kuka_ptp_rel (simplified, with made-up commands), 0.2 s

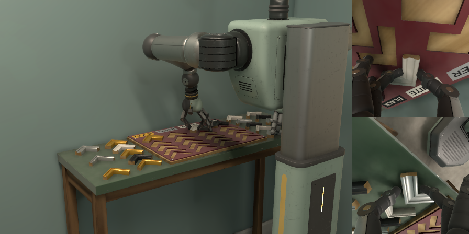R joints 92 83 -120 129 -58 -15 -4, 353 -347 22, 10 13 -99, -70 72 2, 38, tips 0 -29 145, 23 100 131, 0 27 146, -23 100 131. L joints 89 6 -110 76 -60 1 26, 577 -47 35, 10 -16 -98, 72 69 -4, 24, tips 0 21 144, 23 -78 145, 0 -21 146, -23 -78 145. Torso joints 735. Base. Camera -981 1088 636, 80 -53 -28, -56 -83 -1

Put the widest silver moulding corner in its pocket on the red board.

R: PTP_REL {A1 0.02, A2 0.55, A3 0.08, A4 0.16, A5 0.36, A6 0.10, A7 -0.51}
R: GRIP(29.4)
R: SET_thumb({thumb_x 0.0, thumb_y 2.0, thumb_z 0.0})
R: SET_middle({middle_x 0.0, middle_y -2.0, middle_z 0.0})
L: PTP_REL {A1 0.05, A2 0.02, A3 0.03, A4 -0.01, A5 -0.04, A6 0.05, A7 -0.02}
L: GRIP(22.9)
L: SET_thumb({thumb_x 0.0, thumb_y 13.2, thumb_z 4.1})
L: SET_middle({middle_x 0.0, middle_y -21.1, middle_z 8.0})
